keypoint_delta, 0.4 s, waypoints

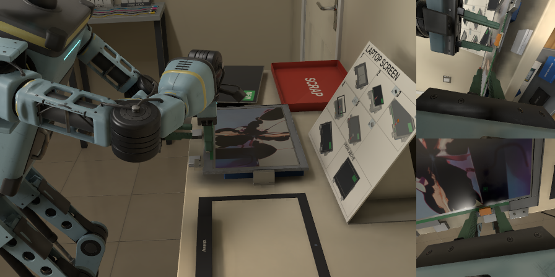R -30 599 1169, 0 100 0, -1 0 -100, 40. L -87 602 1242, 100 7 -1, -7 100 -1, 16. Base. Camera 657, -2 45 89, 100 5 0

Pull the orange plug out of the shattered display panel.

R499505500500500501500500501 L500500500 B500500500
